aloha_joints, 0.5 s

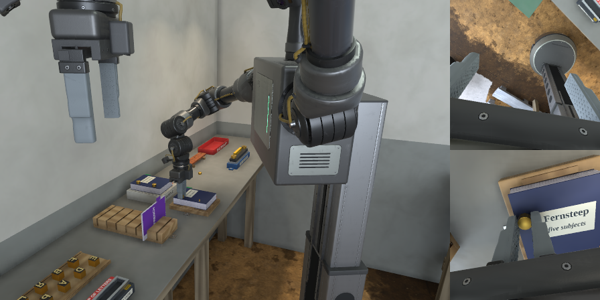R joints 55 61 -83 113 -73 -25 164, 371 -389 64, 0 0 -100, -44 -90 0, 16. L joints -14 144 25 99 -81 51 122, 426 444 573, 0 0 -100, 0 -100 0, 110. Torso joints 900. Base. Camera 307 857 668, -8 -95 -31, -100 8 2
[-0.250, 2.505, 0.432, 1.722, -1.411, 0.883, 2.134, 1.00, 0.952, 1.059, -1.448, 1.976, -1.281, -0.434, 2.855, 0.15, 0.900, 0.000, 0.000, 0.000]

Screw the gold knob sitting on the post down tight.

[-0.250, 2.505, 0.432, 1.723, -1.411, 0.883, 2.134, 1.00, 0.952, 1.059, -1.448, 1.975, -1.281, -0.434, 2.838, 0.27, 0.900, 0.000, 0.000, 0.000]
